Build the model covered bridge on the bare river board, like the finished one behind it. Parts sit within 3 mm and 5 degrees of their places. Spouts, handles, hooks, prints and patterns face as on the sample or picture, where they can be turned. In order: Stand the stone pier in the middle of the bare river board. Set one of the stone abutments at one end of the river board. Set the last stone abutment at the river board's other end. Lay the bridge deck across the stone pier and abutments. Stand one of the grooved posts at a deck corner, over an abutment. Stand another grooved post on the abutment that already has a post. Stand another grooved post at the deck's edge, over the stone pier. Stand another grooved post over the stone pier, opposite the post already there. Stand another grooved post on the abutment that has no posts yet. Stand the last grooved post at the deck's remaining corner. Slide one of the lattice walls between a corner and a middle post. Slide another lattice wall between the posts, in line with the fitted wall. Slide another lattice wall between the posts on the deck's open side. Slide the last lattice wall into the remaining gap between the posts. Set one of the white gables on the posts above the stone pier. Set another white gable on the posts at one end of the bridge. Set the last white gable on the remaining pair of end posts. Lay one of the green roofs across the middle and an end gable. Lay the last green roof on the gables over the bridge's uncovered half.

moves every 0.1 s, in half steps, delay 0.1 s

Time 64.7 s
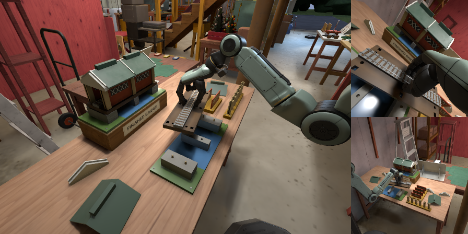C536 R513592397500600500407500537030t520531648i530580650m509580650r487551568e597569337

R520504398499520498500
R518518415499516498500
R513534436498512501500
R508540464498506501500
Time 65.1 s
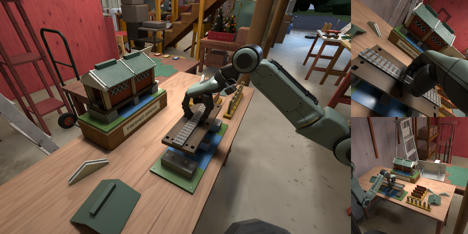C536 R517595377500600500413500549030t520531648i530579650m509580650r487551568e608573321

R502536487
R500520500
R500504500
hold
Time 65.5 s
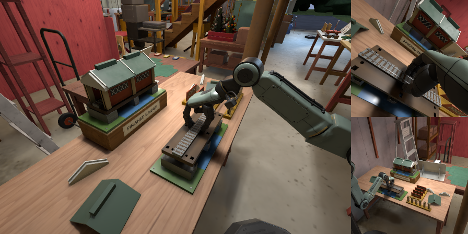C536 R518602374500600500414500551030t520531648i530579650m509580650r487551568e613573317

hold
hold
hold
R500504500502502499500
